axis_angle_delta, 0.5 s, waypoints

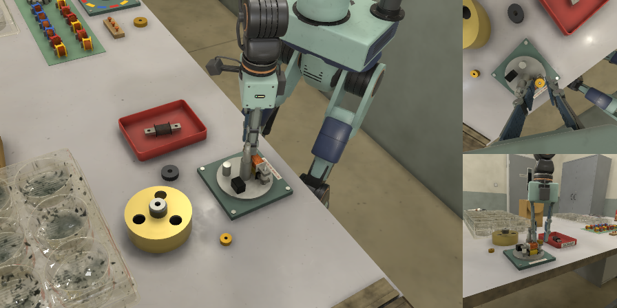R 473 92 89, 0 -1 -100, -77 -64 1, 29. Base. Camera 1084 451 755, -59 -39 -71, -59 80 5

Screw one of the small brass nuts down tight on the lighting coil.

position: 0.0 0.0 -0.2; rotation: 0.00 0.01 1.00 66.3
base: 0.0 0.0 0.0
